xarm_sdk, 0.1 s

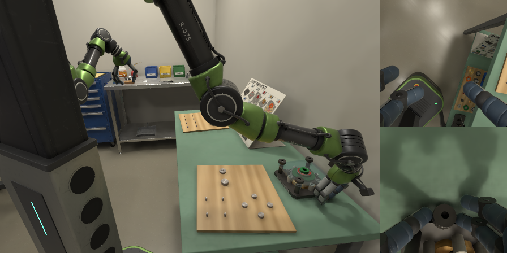R 304 -685 22, 11 18 -98, -70 71 5, 28, tips 0 -22 146, 12 27 147, -12 20 148. L 512 279 307, 18 3 -98, 66 -75 10, 57, tips 0 31 145, 12 -57 147, -12 -29 147. Base. Camera -345 -508 515, 82 40 -41, 42 -91 -3
right.set_servo_cartesian([304.4, -684.9, 21.9, 177.2, 11.7, -135.8])
right.set_gripper_position(190)
right.move_thumb(0.0, -21.5, 145.6)
right.move_index(11.5, 27.2, 146.9)
right.move_middle(-11.5, 20.2, 147.7)
left.set_servo_cartesian([512.4, 278.9, 307.2, 174.4, -8.7, 42.1])
left.set_gripper_position(386)
left.move_thumb(0.0, 31.0, 145.5)
left.move_index(11.5, -57.4, 146.9)
left.move_middle(-11.5, -29.4, 146.9)
base.move(0.0, 0.0, 0.0)

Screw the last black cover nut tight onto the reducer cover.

right.set_gripper_position(162)
right.move_thumb(0.0, -20.9, 145.6)
right.move_index(11.5, 26.7, 147.2)
right.move_middle(-11.5, 12.7, 146.2)
left.set_servo_cartesian([512.4, 279.1, 307.2, 174.4, -8.6, 42.1])
left.move_thumb(0.0, 31.2, 145.5)
left.move_index(11.5, -57.4, 147.0)
left.move_middle(-11.5, -29.9, 146.8)
